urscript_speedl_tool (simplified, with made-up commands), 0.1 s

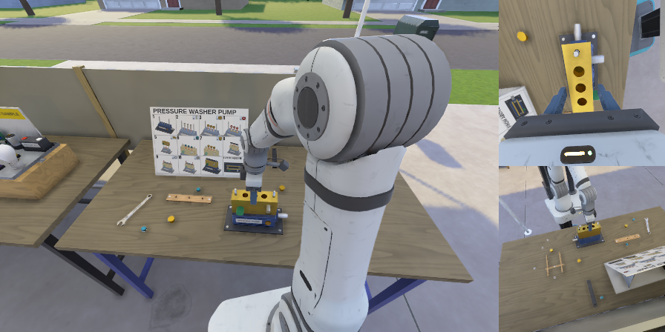R 16 537 448, 0 100 0, -8 0 -100, 59. Base. Camera 703, 0 67 74, 100 0 0

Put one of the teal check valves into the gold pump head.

speedl(in_tool([-0.192, 0.033, -0.071, 0.00, 0.00, 0.00]), a=5)
rq_move(175)
set_base([0.000, 0.000, 0.00])
